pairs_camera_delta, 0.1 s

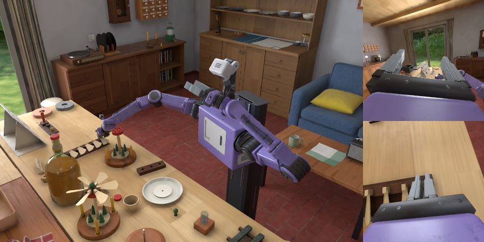R -558 98 2097, -49 38 78, 72 -33 61, 11. L 48 -156 1327, -82 -51 26, 40 -18 90, 94. Base. Camera 1852, -1 -88 -47

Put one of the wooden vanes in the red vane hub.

R: position x=+0 y=-4 z=-2 rotation rx=-0.1 ry=-0.1 rz=+0.0 grip=-4 | L: position x=+0 y=+0 z=+0 | base forward=+0 left=+0 turn_left=+0.0
